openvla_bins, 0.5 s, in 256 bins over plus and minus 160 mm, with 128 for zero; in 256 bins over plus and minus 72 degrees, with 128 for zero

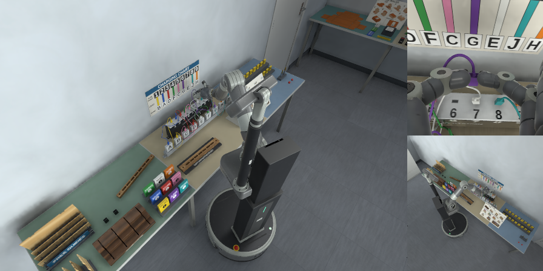R -58 -345 1857, -67 -17 73, 66 -59 47, 8, tips 0 -18 159, 30 103 173, 0 13 160, -30 94 177. Base. Camera 1442, 0 -65 -76

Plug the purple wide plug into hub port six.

111 160 137 128 127 128 0 128 123 132 128 128 128 128 135 134 128 127 128 128 128 128
